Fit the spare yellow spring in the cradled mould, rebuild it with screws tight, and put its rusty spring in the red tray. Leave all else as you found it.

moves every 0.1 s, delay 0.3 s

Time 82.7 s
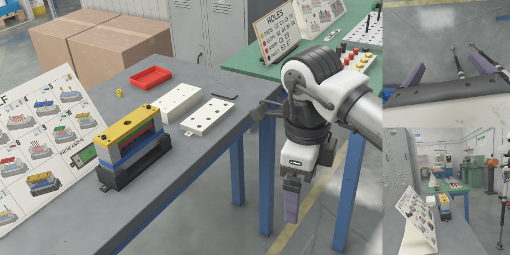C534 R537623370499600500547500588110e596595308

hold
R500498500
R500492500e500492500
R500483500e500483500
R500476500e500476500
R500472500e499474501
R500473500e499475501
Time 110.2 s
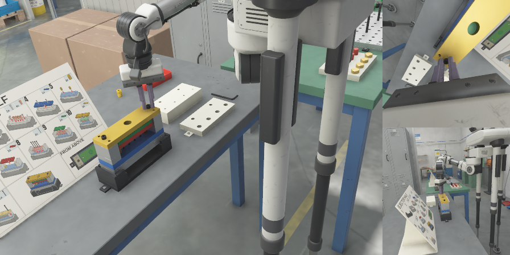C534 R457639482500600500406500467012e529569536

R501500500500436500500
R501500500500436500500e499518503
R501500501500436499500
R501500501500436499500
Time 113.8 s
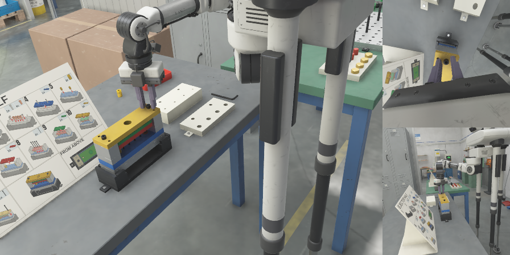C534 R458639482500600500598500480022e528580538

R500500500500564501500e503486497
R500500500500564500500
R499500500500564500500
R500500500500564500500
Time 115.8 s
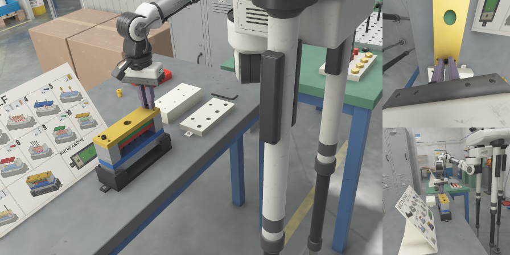C534 R457639482500600500406500535012e530564534

R500500500500436500500
R500500500500436500500e498519504
R500500500500436499500
R500500501500436499500
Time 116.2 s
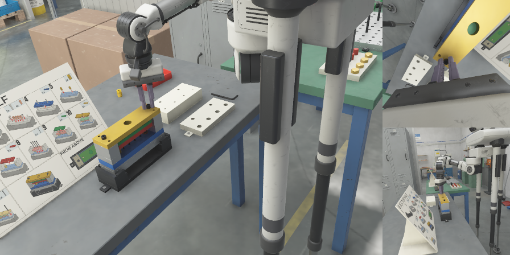C534 R457639482500600500406500467012e529570536

R500500501500436500500
R500500501500436500500e499518503
R500500501500436500500
R500500501500436500500
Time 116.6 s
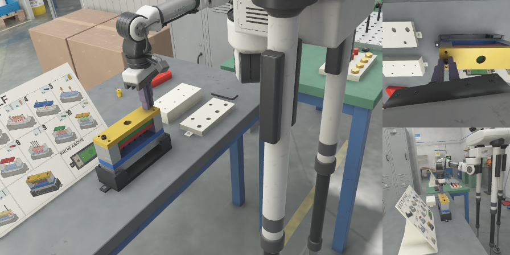C534 R457639482500600500467500406012e529577538

R500500501500436500500
R500500501500436500500
R500500501500437500500
R500500501500437499500e497514501
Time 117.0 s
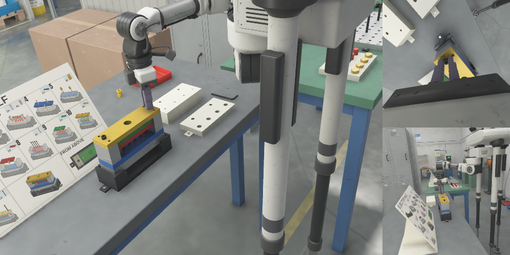C534 R457639482500600500553500415012e528584539

R500500501501436499500
R500500501500436500500
R500500501500436500500
R500500501500436500500e500495499
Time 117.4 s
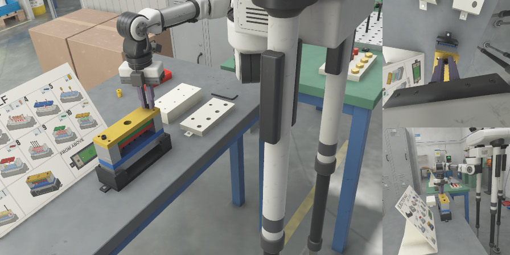C534 R457639482500600500599500488012e527589539

R500500501501436500500e500490499
R500500501501437500500
R500500501500440500500
R500500501500448499510
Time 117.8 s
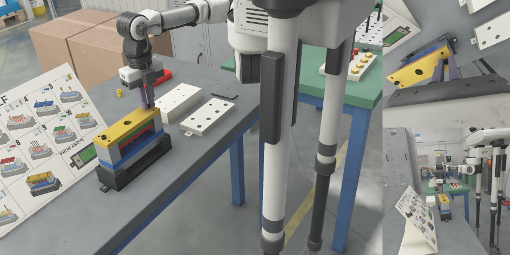C534 R457639482500600500579500562012e527592539

R500500501501467500500
hold
R500500501500498500500
hold
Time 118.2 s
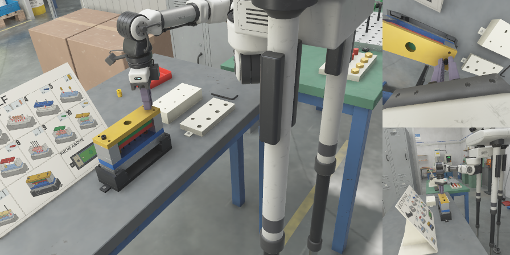C534 R457639482500600500497500600012e527593539

hold
R500500499500504500500
R500500500500520500500
R500500500500540500500
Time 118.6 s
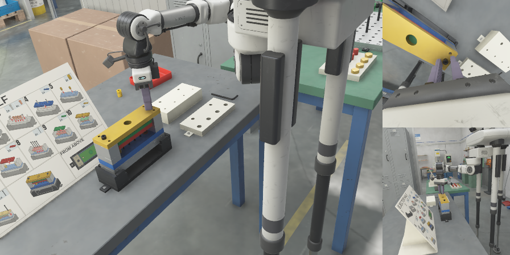C534 R457639482500600500485500599022e527593539

R500500500500555500500
R500500500500561500500
R500500500500563500500
R500500500500564500500e501489499
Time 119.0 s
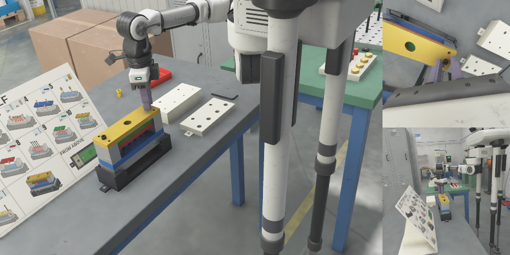C534 R457639482500600500512500599022e527591539

R500500500500564501500
R500500500500564501500
R500500500500564500500
R500500500500564500500
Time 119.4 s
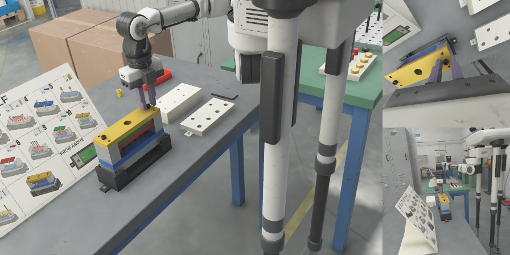C534 R457639482500600500584500555022e528586539

R500500500500564500500
R500500500500564500500e502487498
R500500500500564500500
R500500500500564500500
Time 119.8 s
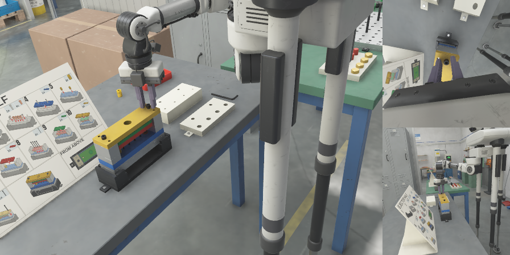C534 R457639482500600500595500469022e528581538

R500500500500564501500
R500500500500564501500
R500500500500564500500e501483496
R500500499500564500500
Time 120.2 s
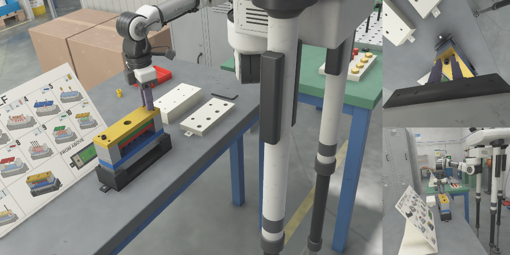C534 R457639482500600500535500406022e529574537

R500500499500563500500
R500500500500563500500e500497499
R500499501500564500500e500502500
R500500500500564500478e500500500
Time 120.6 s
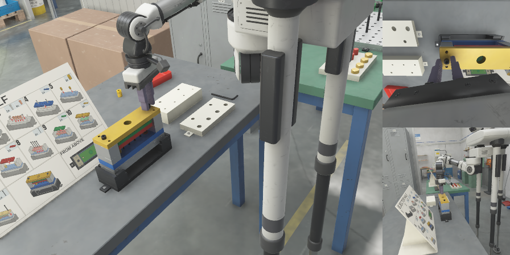C534 R457639482500600500448500414022e530567535

R500500500500560500500e499503500
R500500499500552500500e499503501
R500500500500532500500
R500500500500513500500
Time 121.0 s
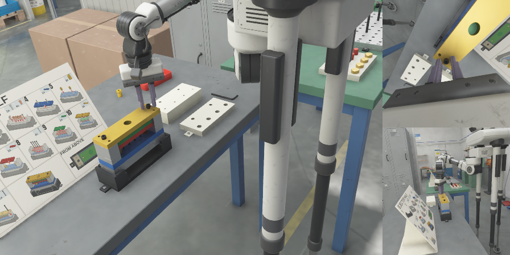C534 R457639482500600500401500486022e530565534

hold
hold
hold
hold
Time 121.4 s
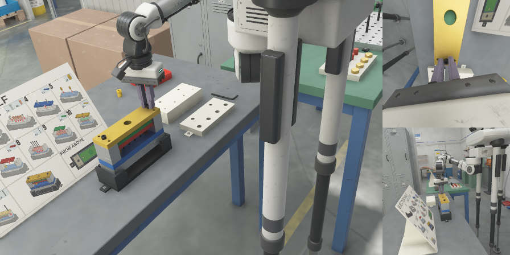C534 R457639482500600500406500535012e530565535

R500500500500479500500
R500500500500458500500
R500500500500444500500
R500500500500440500500e498520505
R500500500500437500500
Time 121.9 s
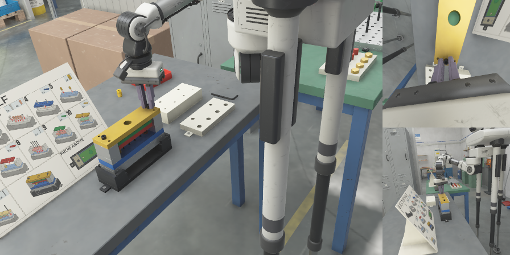C534 R457639482500600500402500517012e530566535

R500500500500436500500
R500500500500436500500
R500500500500436500500
R500500501500436500500e499518503
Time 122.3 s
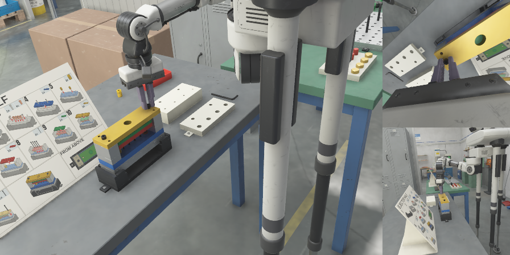C534 R457639482500600500422500438012e529573537

R500500501500436500500
R500500501500436500500
R500500501500436500500
R500500501501436500500
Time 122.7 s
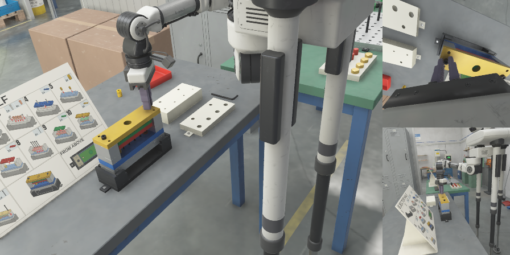C534 R457639482500600500500500400012e529580538

R500500501501436500500e497515501
R500500501500436499500
R500500501500436499500
R500500501500436500500
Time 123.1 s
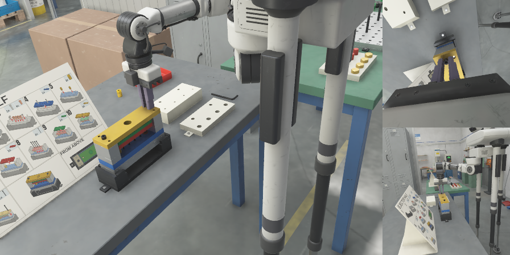C534 R457639482500600500578500438012e528585539

R500500501500436500500
R500500501501436500500e500498500
R500500501501436500500e501493500
R500500501500437500500
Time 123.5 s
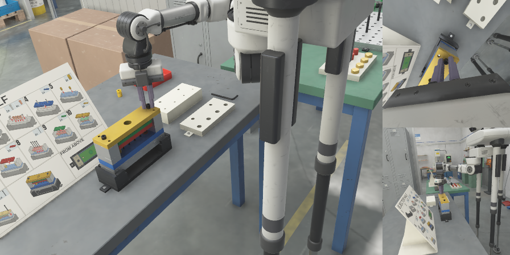C534 R457639482500600500598500522012e527591539

R500500501500437499500
R500500501501441499500
R500500501501448500500
R500500501500467500500
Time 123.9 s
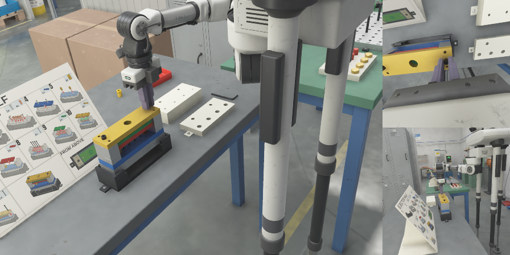C534 R457639482500600500554500584012e527591539

hold
hold
hold
R500499500
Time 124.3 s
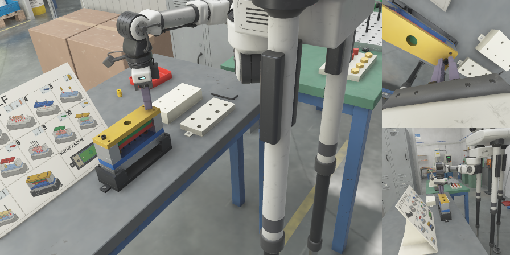C534 R457639482500600500485500599012e526594539

R500497500
R500496500
R500495500
hold
R500498500
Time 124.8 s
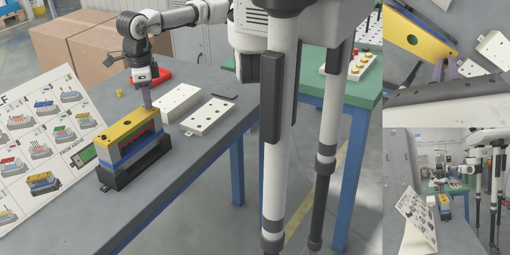C534 R457638482500600500485500599012e526594539

hold
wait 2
R500492500e502486500
R500482500e504471499
R500466500e503466498
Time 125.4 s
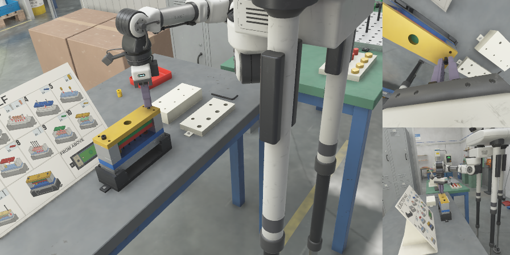C534 R457637482500600500485500599012e526593539

R500454500e499470496
R500446502500501500500e501468495
R501447505500505500500e511456492
R504460517500516500500e524461492
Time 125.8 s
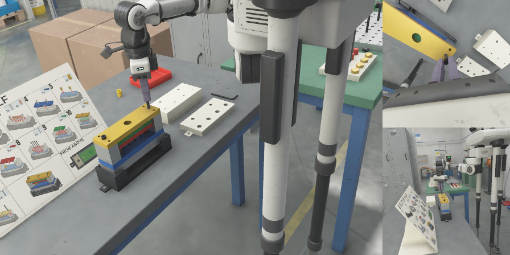C534 R458630482500600500485500599012e527584538

R506476531500529500500e533473493
R508491545500541500500
R509497553500548500500
R510500556500551500500
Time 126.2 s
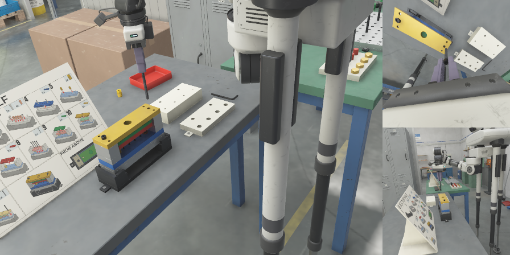C534 R458610485500600500495500600012e531569536

R511500556500551500500
R510500556500551500500e528496493
R510500556501551500500
R510500555501551500500
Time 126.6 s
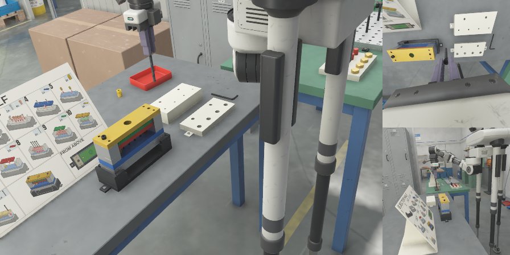C534 R462607505500600500555500583012e547565533

R510500555501551500500
R510500555500551500500
R510502554500550500500
R508511547501544500500
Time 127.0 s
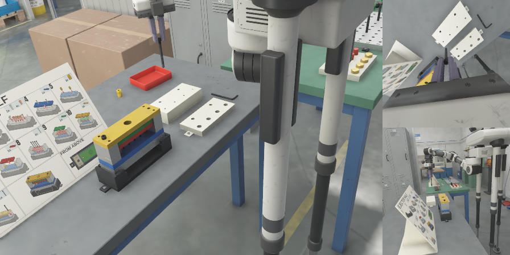C534 R467607525500600500594500535012e557562529

R507523538501535500500
R504539524501522500500
R502550513500512500500
R500555504
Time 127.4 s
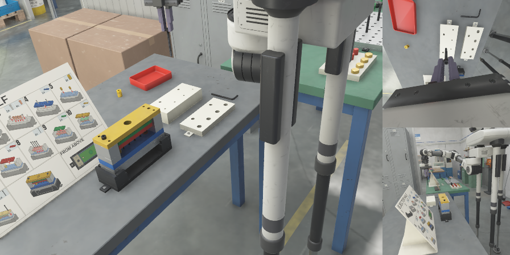C534 R472609549500600499591500458012e559559527

R500552501
R500540499
R500527499
R499513500
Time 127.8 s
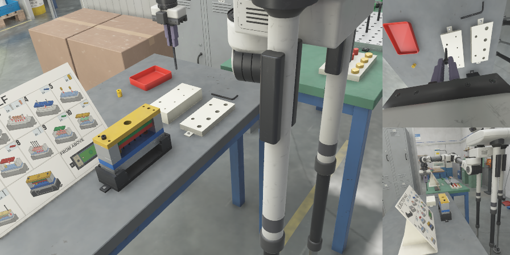C534 R474627556500600500580500439012e560567530

hold
hold
hold
hold
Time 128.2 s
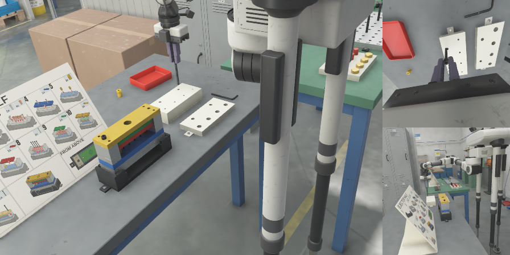C534 R474640556500600500580500440012e560573532

hold
R500501498
R500502497
R500504496
R500504496
R500505497
R500505498
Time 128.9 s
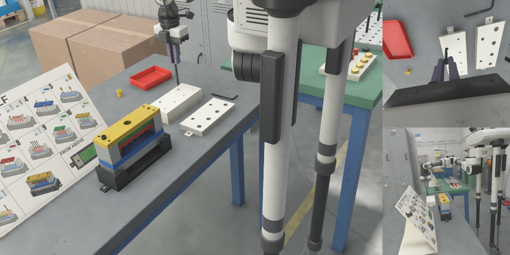C534 R473640555500600500580500440012e560573532

R500505499
R500505499
R500506500
R500506500
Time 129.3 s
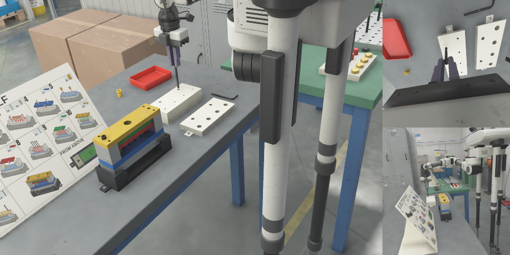C534 R473642554500600500580500440012e560574532

R500506500
R500505500
R500505500
R499505500
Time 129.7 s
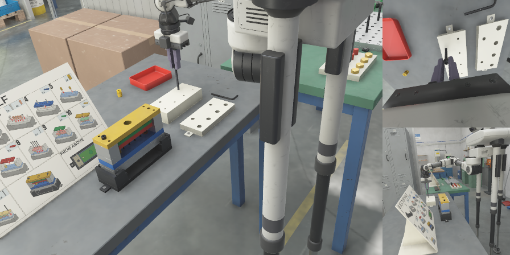C534 R473645554500600500580500440012e560575532

R499506500
R500506500
R501506500
R501506500
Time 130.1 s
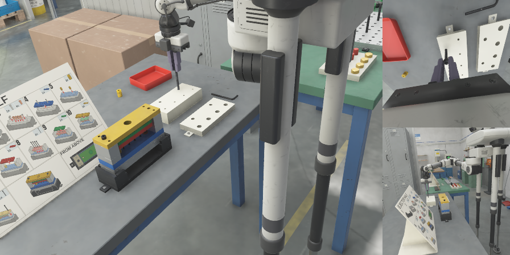C534 R473647554500600500580500440012e560576532

R500506500
R500505500
R500505500
R500505500
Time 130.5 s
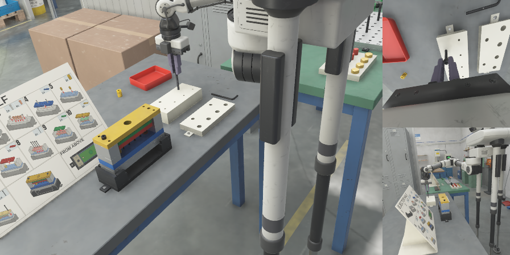C534 R473649554500600500580500440012e560577532

R500506500
R500505500
R500503500
hold
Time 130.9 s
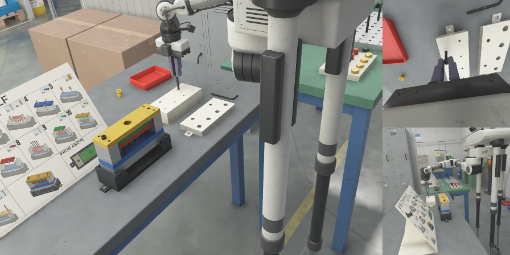C534 R473651554500600500580500440012e560578533

hold
R500500500501500500512
hold
hold
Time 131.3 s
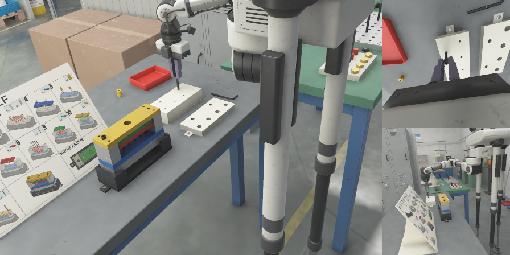C534 R473653554500600500580500440012e560579533

hold
R500499500
R500492500
R500482500
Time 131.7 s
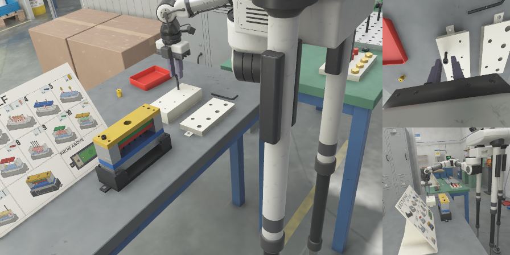C534 R473653554500600501580500440024e560579533

R500467500500501500500
R499455497500502500500
R495455485500510500500
R490464471500519500500
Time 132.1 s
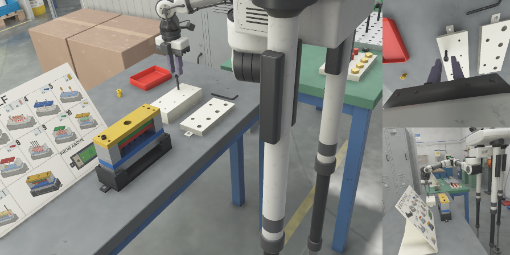C534 R473648554500600500580500440024e560577532

R485480458500528500500e490484498
R482493451499534500503e487494502
R481500447499536500500e483497504
R481501447500537500500e479503506
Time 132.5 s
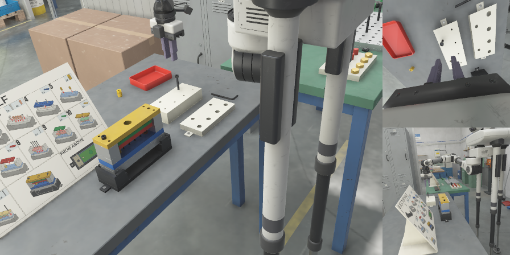C534 R470632546500600501568501426024e560567530

R481500447500537500500e475499505
R481501447500537500500e472498505
R481500447500537500500e468494503
R481500446500537501500e464504505
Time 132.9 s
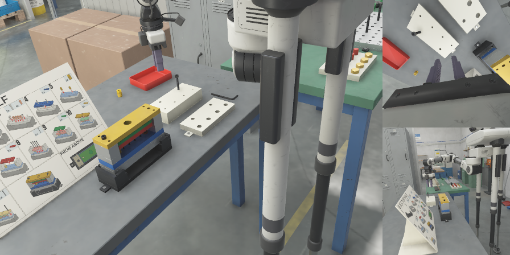C534 R462631525500600501524501403027e553565532

R481500447500537501500e461499502
R481501447499537501503e457497499
R481501447499537500500e453501498
R481500446499538500500e451505497
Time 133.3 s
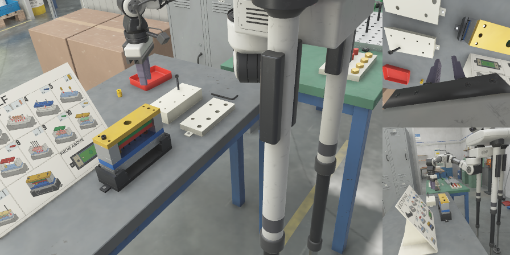C534 R455631506500600501479501402027e540565534

R481500447500538500500e449500492
R481500447500537500500e447503489
R481500447500537501500e447500484
R481500447500537501500e448498480
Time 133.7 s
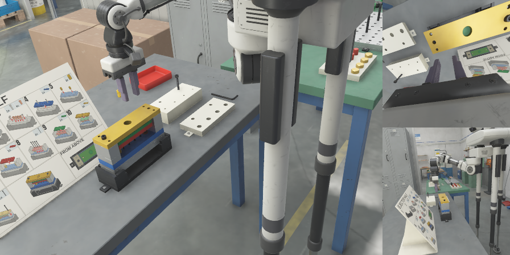C534 R446632485500600500433500426030e521565534

R482500449500536500503e451494476
R483501452499533500500e456492474
R488504466499524500500e470493480
R493506481500514501500e483497488
